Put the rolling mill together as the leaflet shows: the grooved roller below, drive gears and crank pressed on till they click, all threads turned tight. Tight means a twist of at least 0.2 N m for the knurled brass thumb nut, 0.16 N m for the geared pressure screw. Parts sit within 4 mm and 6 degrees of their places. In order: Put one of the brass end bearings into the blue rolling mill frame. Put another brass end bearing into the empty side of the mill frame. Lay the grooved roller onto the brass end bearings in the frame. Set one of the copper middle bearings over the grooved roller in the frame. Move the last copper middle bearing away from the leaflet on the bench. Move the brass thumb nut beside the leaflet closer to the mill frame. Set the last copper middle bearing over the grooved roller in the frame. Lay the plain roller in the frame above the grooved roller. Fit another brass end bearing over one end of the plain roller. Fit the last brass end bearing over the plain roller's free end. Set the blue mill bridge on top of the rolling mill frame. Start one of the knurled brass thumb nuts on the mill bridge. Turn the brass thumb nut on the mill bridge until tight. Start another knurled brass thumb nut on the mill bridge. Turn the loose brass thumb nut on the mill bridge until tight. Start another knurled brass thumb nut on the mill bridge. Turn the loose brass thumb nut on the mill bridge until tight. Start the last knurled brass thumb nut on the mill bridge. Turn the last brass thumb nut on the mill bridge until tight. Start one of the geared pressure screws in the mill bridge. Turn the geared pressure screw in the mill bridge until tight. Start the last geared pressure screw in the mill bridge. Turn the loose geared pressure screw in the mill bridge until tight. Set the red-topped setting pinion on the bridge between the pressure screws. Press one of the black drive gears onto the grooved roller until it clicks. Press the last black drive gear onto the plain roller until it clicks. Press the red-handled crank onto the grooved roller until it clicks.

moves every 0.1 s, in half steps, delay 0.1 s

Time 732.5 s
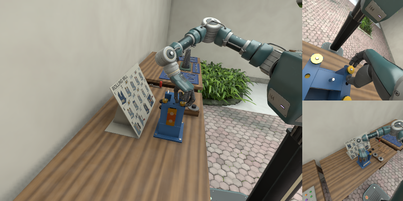C528 R547588420499600498589500455030t515524624i524569626m506570625r490540566l478539560e579514480

R502500499500500500500t502514496i499493497m500495497r500500498l501500498
Rt503527489i498487495m499489494r500500497
Rt504531487i497484494m499485494l501500497
R503498497500504500500t502521492i498488496m500489496r500500497
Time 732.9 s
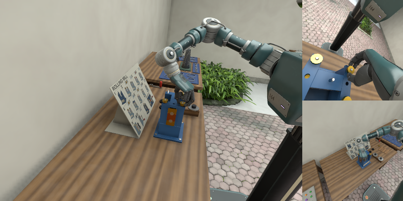C528 R547588420500600498589499455018t515532623i524565625m506565624r490540564l479539558e579515480

R503498497500512500500t502523491i498485495m500487495r500500497l501500497
R504498499500538500500e520494523
R504498499500566500500r500500497l500500498
R504498499500584500500t504525490l500500498
